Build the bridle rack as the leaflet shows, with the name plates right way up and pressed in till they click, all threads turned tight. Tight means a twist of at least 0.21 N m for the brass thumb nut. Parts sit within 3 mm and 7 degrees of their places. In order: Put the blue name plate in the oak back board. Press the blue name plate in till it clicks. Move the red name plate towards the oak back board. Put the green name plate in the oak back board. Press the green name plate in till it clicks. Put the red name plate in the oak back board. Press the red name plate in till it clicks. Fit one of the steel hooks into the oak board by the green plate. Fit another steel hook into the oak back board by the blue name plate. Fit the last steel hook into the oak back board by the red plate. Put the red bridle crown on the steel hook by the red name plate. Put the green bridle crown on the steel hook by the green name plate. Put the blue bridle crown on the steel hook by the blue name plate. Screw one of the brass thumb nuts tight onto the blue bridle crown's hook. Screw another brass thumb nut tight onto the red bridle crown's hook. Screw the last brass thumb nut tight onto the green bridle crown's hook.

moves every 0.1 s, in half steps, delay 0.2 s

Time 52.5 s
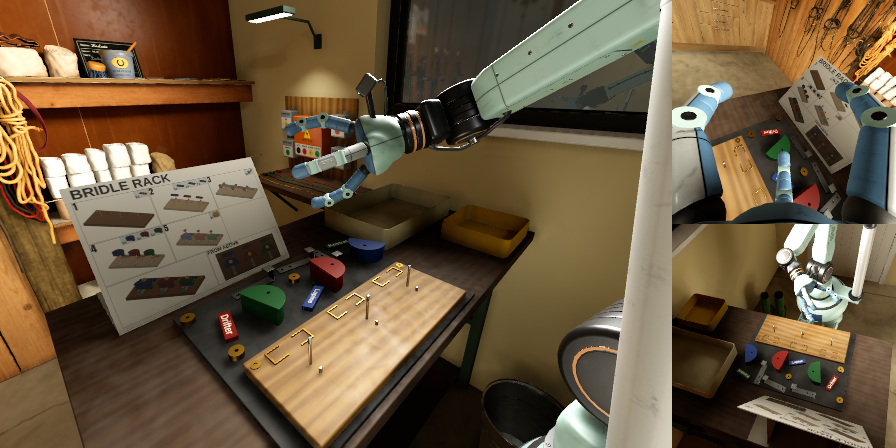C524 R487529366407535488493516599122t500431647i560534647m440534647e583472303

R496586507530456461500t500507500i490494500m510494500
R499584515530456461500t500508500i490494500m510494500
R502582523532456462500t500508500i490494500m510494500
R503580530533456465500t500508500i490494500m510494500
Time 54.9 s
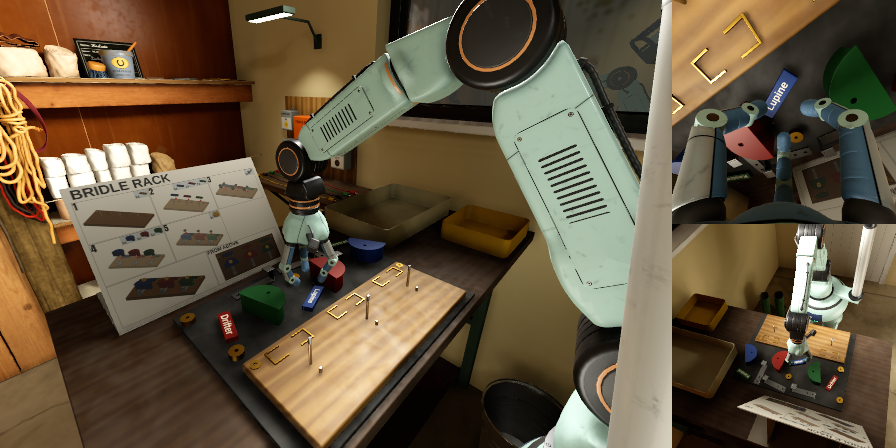C524 R485592392500600500404500528044t500470646i526515646m474515646e545487345

R503538499
R500536500
R499530502
R500518500
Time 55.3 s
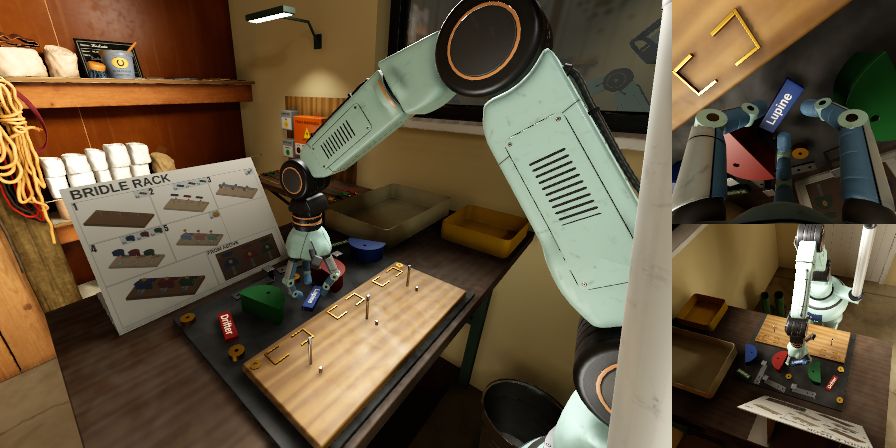C524 R486601391500600500404500528044t500470646i526515646m474515646e543489347

hold
hold
hold
Rt500504500i496498500m504498500
hold
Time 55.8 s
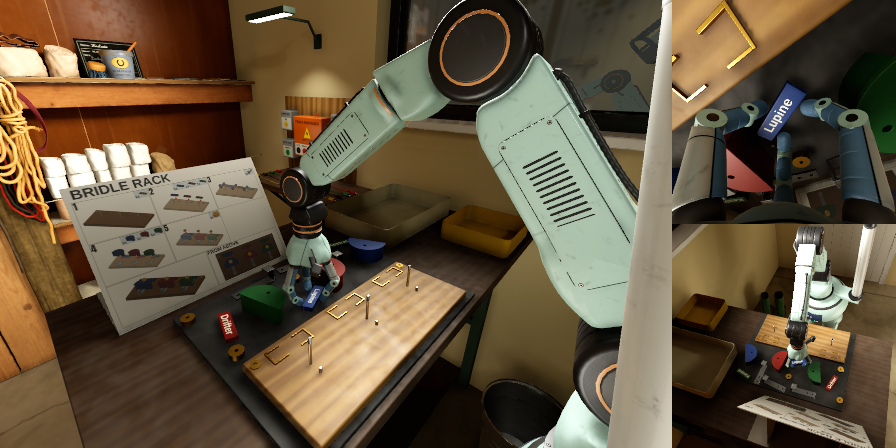C524 R485604391500600500404500528044t500470646i526515646m474515646e541490348

Rt500504500i496498500m504498500
Rt500504500i496498500m504498500
Rt500501500i498499500m502499500
Rt500504499i495497498m505497498
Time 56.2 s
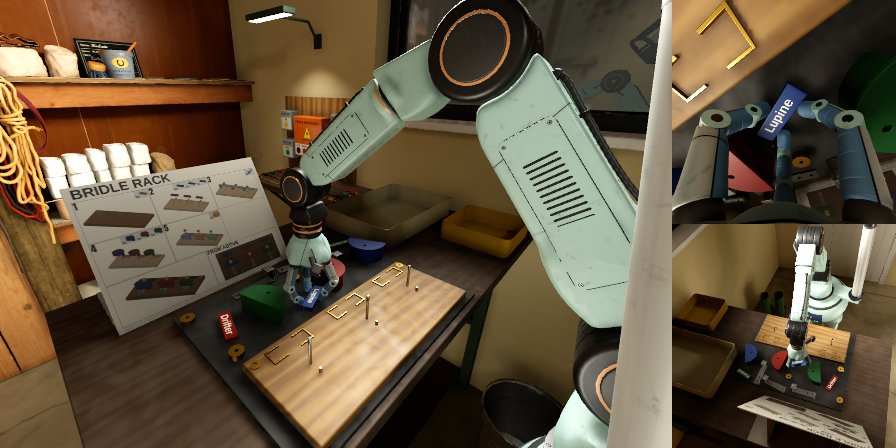C524 R485604391500600500404500528036t500474646i522513646m478513646e541490348

Rt500507497i491494496m509494496
Rt500508497i491494496m509494496
R501488498501498503500t500509497i492494497m508494497
R500466496501492503500i493495497m507494497
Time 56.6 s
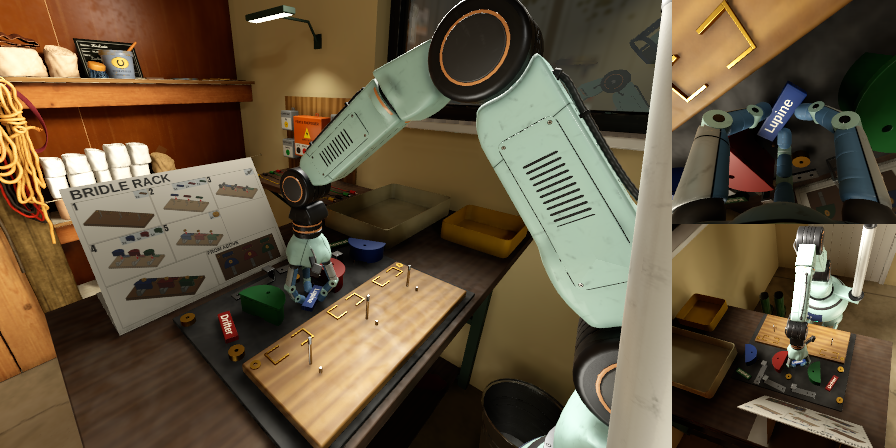C524 R485604391500600500404500528028t500475646i518512645m482511645e541490348

R499454484506470505500
R499458466514438511500
R499466453522418515500
R498476450525412517500
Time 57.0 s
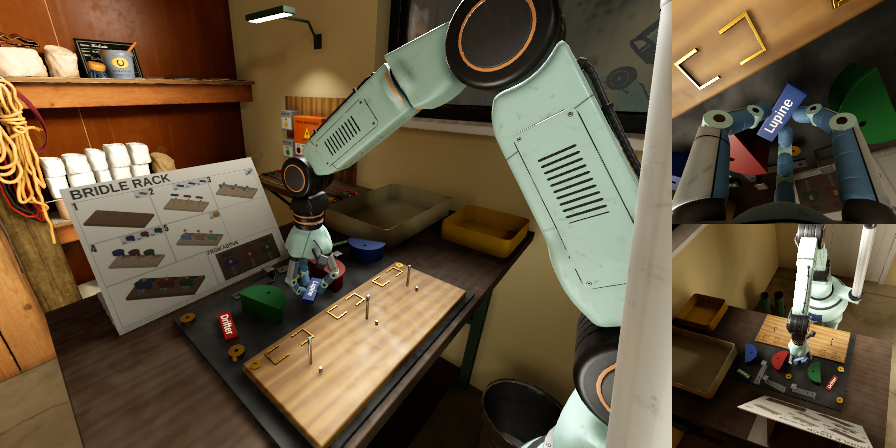C524 R485597389496600503401496512025t500476646i515511644m485511645e545487345

R497484452527410513500
R497486452529410510500
R498488450528410502500
R498492450525410494500
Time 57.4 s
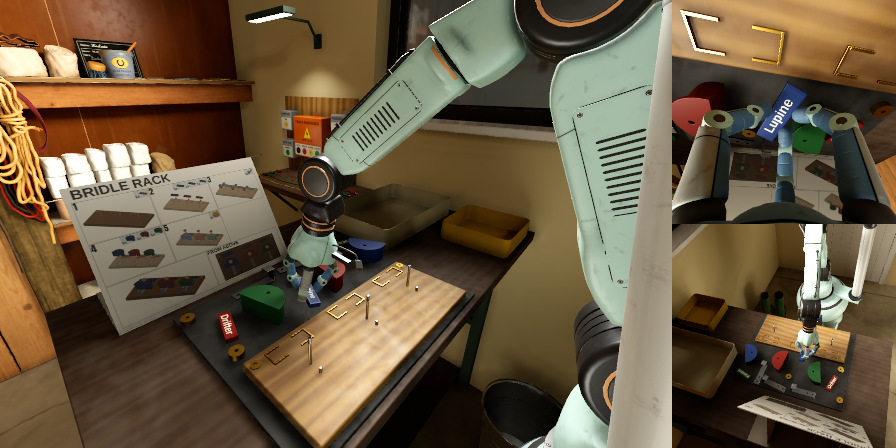C524 R484592379479597515416490447024t500475646i514511644m485511645e555479335

R495494451518410486500
R492496452512412479500i497494498
R491496454510410474500
R493498454505410471500i496495498
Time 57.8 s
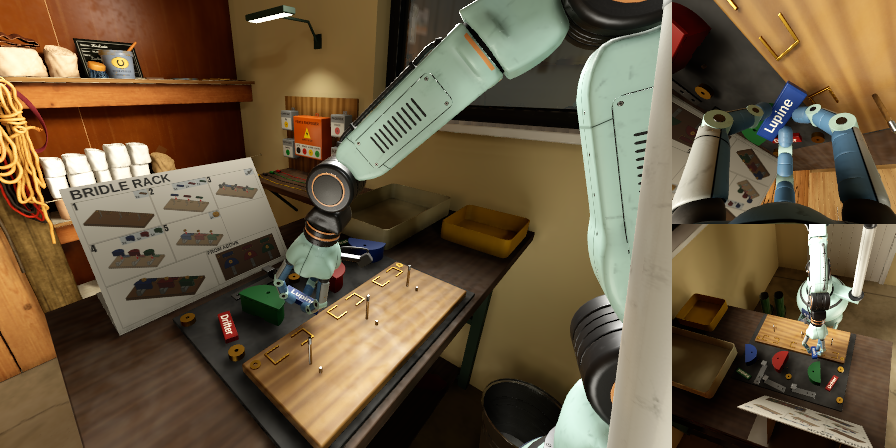C524 R483590368474596515467506406024t500475646i514511644m485511645e561476330

R493500454500410469500
R493504454497410470500
R493508459496418476500
R495514464495430482500
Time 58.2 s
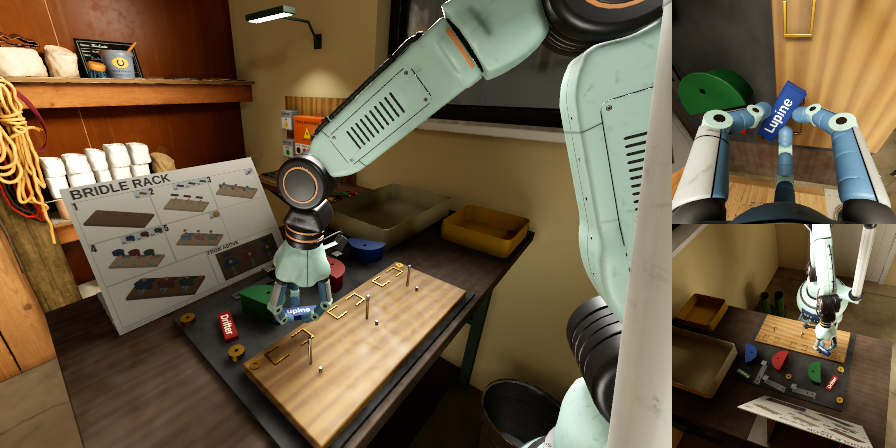C524 R482590358489599505534508406024t500475646i515511644m485511644e557478331

R496514476496452489500
R496512489497478496500
R501508498
R502506501
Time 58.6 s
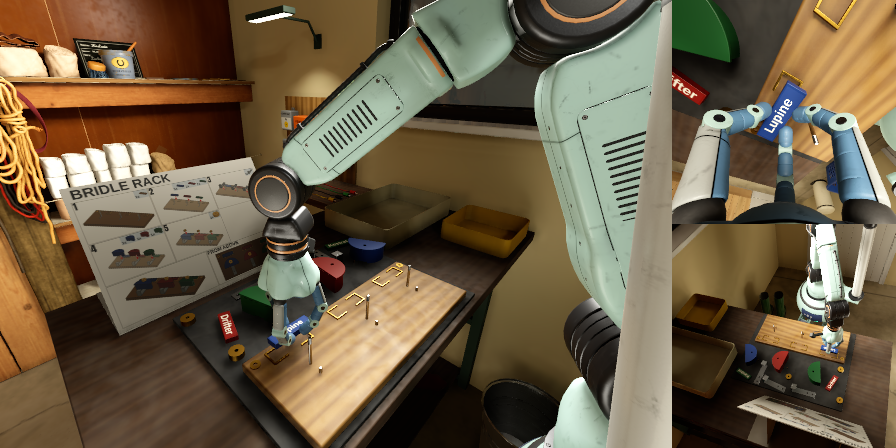C524 R481593351500600500572500431024t500475646i515511644m485511644e551480332

hold
R500502500
hold
hold
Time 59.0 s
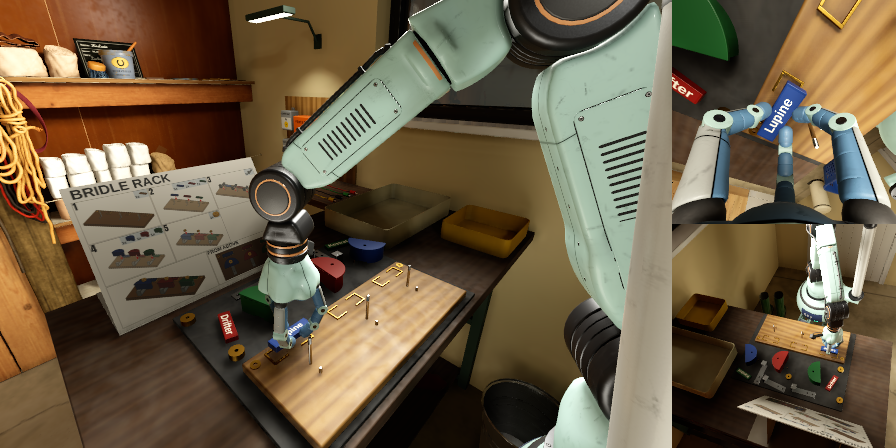C524 R481594351500600500572500431024t500475646i515511644m485511644e550480332

hold
R498508499505500507500
R498518499509500513500
R498520499507502512500
R498518499505502509500
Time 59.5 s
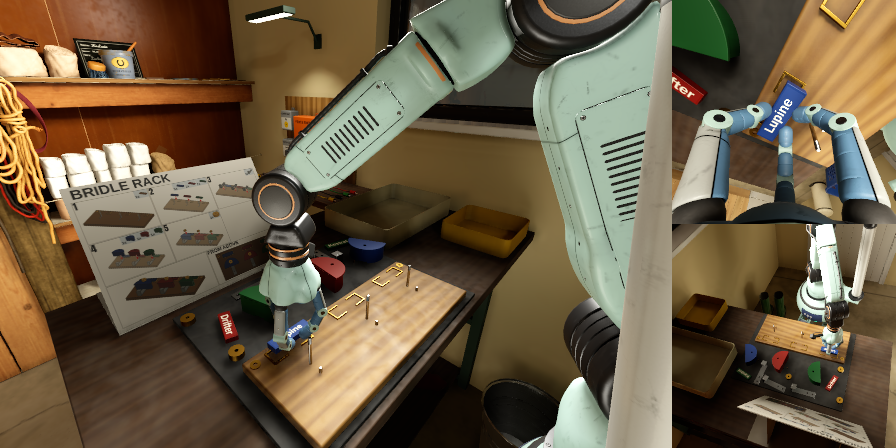C524 R481595351496600502572504431024t500475646i514511644m485511644e550480332

R499514502
R500510500502500501500
R500506500
hold
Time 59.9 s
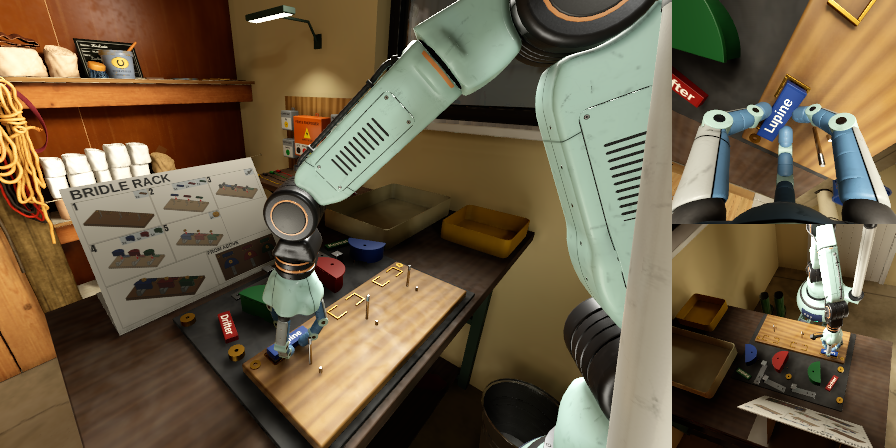C524 R481599351491599505571510430024t500475646i514511644m485511644e551480332

hold
Rt500507497i497496498m503496498
Rt500502499i499499499m501499499
Rt500499500i501501500m499501500
Rt500497500i503502500m497502500
Rt500496500i504502500m496502500
hold
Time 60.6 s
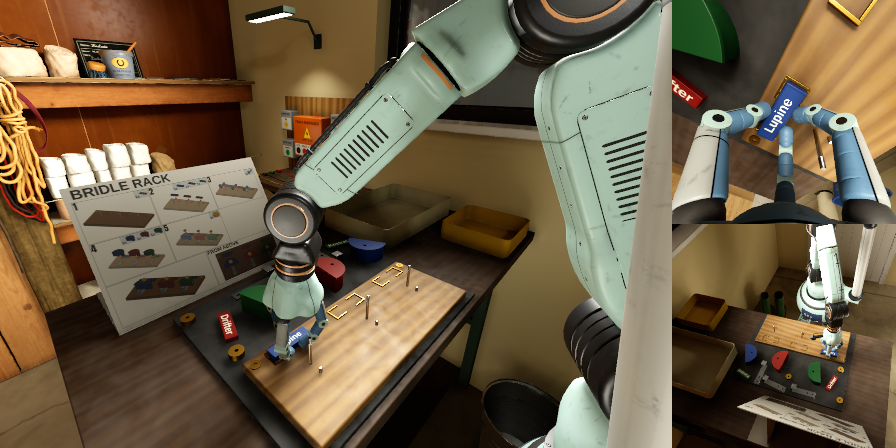C524 R481599351491599506571510431025t500474646i514511644m485511644e550480332

Rt500499500
Rt500501500
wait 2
R499488502495500493500
R500478500491500487500
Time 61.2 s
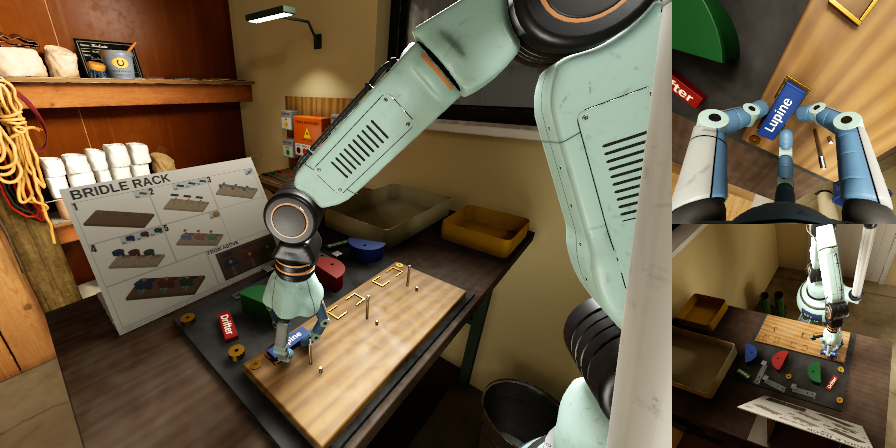C524 R481599351491599506571510431033t500471647i518513644m481514644e550480332

R505480494493500488500i504501501m497501501
R512488488495500491500i505501502m495501502
R518498486t500499500i505501502m495501502
R518508486i504501501m496500501
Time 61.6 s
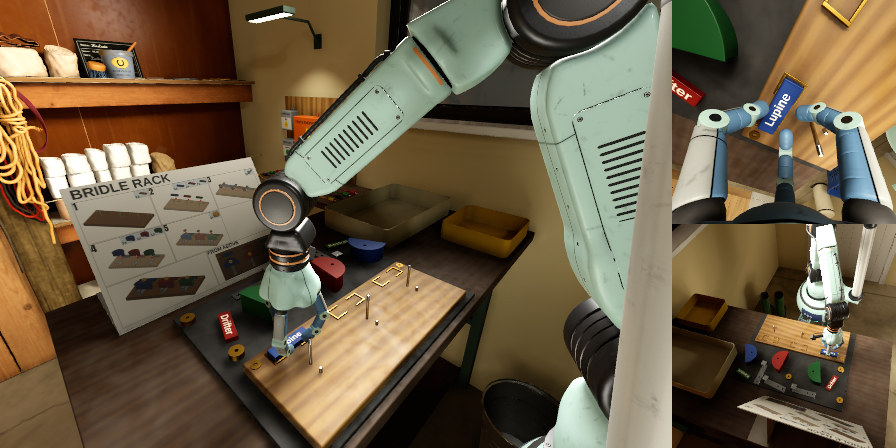C524 R481596350498600501572502430033t500472646i519513644m481514645e550480332

R511514492
R502516496
R498518499
R501524498
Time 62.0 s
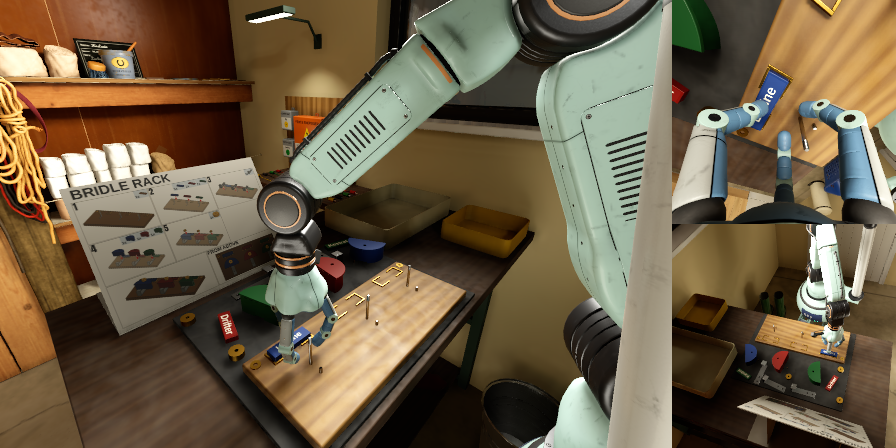C524 R484597348500600500572500430040t500471647i524514646m476514646e551480331

R502530496t500498502
R502534496
R503532495t500496503
Rt500494504
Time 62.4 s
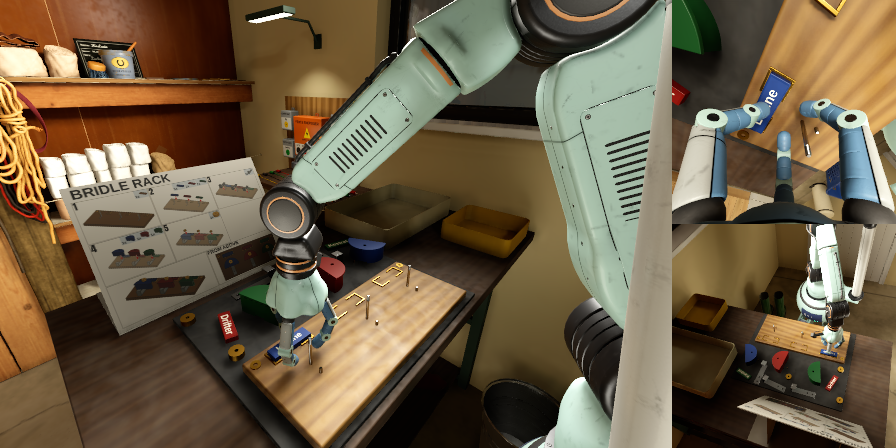C524 R484598348498600502571503430039t500474644i525515646m475514646e550480332

Rt500493505
Rt500493506
R504526495t500490506i502501500m498501500
R505508494t500489506
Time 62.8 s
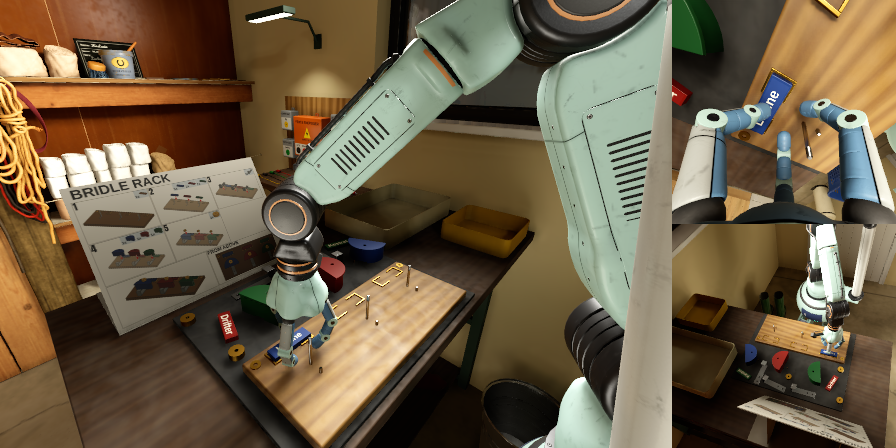C524 R484598349497600503571504430039t500475643i525515646m475514646e550480331

R499486497494498495500t500488505
R475468510501494507500t500490504
R450456525507490521500t500499500
R427466536514488536500t500505497
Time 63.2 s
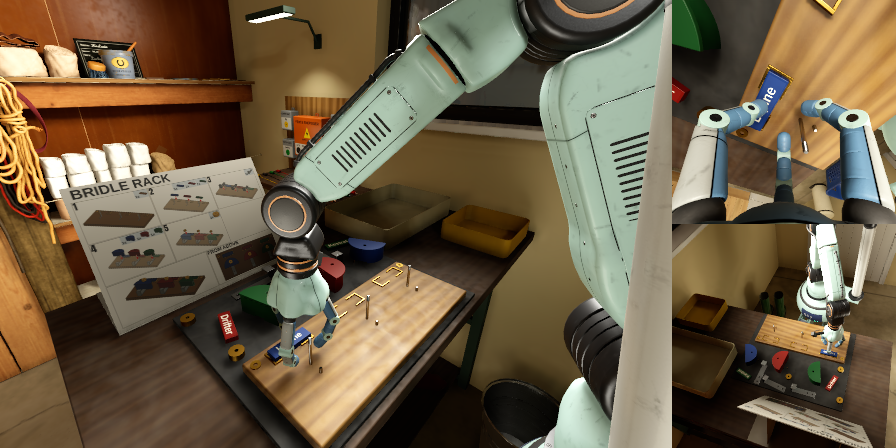C524 R484596348498600502572503430046t500467649i526516646m474515646e552479331

R415482543518486540500t500506497
R407492546512484521500
R403496548503484495500
R406502547493486472500
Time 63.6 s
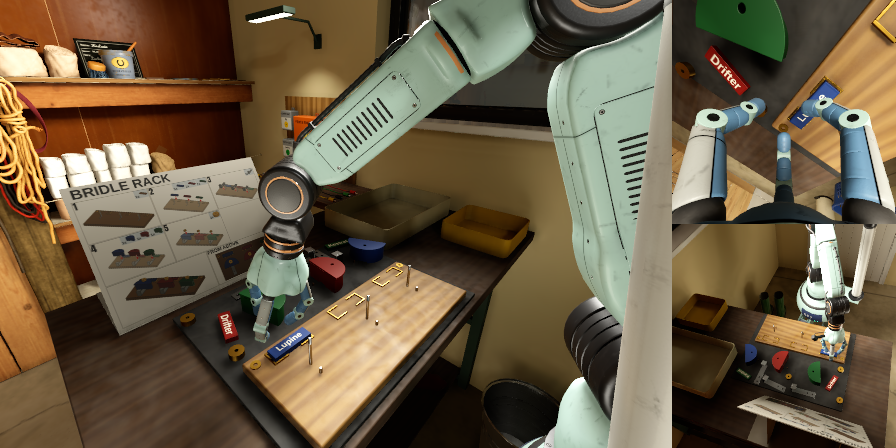C524 R469590355475596510574525438046t500468647i527516646m473515646e553479331

R418502540487488463500
R437502529489492468500
R456502521493494479500
R479504512496496489500
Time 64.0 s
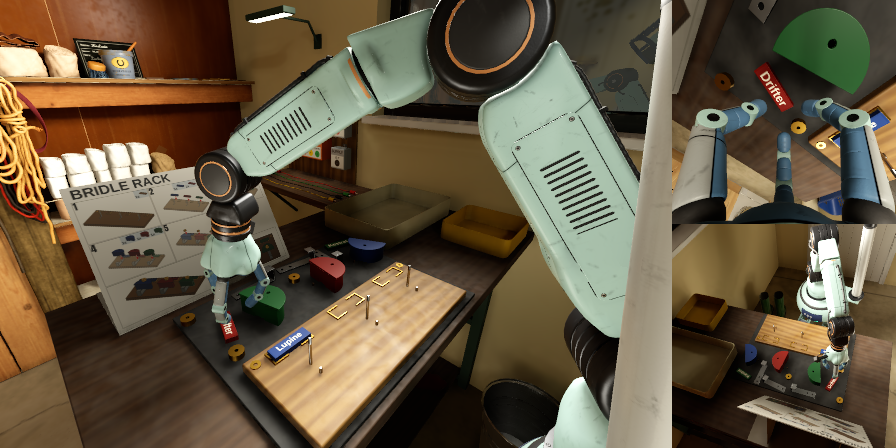C524 R450589365490599504584511446045t500469647i527516646m473515646e532491338

R494506504
R500506500
hold
R500502500
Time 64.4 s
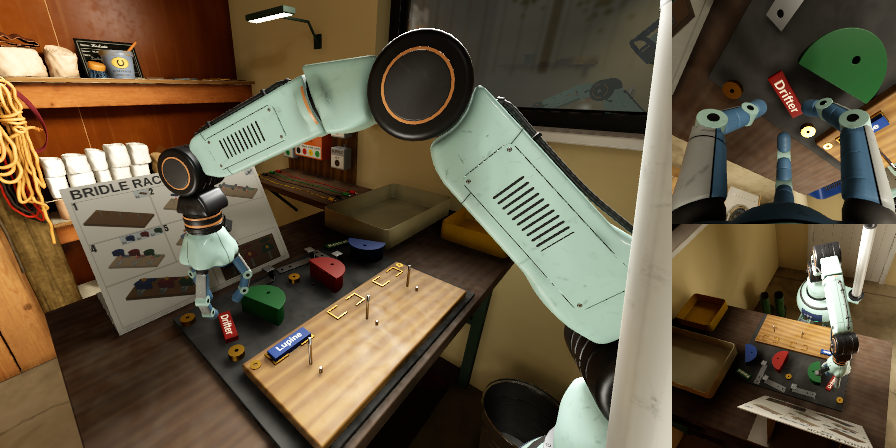C524 R445591368500600500586500449045t500469647i527516646m473515646e522500341

R500502500
hold
hold
R499516502
R497534501500502500500
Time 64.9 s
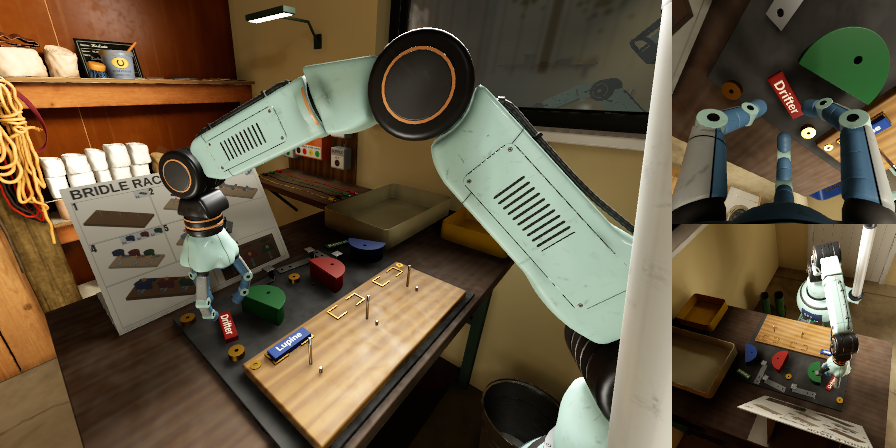C524 R445591368500600500586500448045t500469647i527516646m473515646e522500340

R497544501
R500542500
R500538500
R500532500
